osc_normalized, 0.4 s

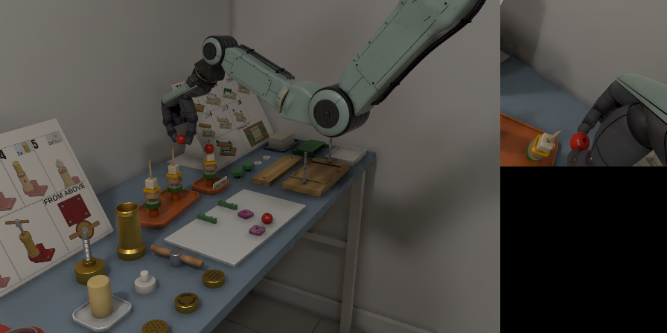R 762 -127 182, -1 0 -100, 99 -10 -1, 13, tips 19 32 148, 21 75 150, 8 54 76, -13 51 68. Camera 38 876 577, 43 -83 -36, -89 -46 0

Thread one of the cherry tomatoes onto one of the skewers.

[0.057, 0.027, 0.026, 0.000, 0.000, 0.000, 1.00, 0.000, 0.000, 0.000, 0.000, 0.000, 0.000, 0.000, 0.000, 0.000, 0.000, 0.000, 0.000]
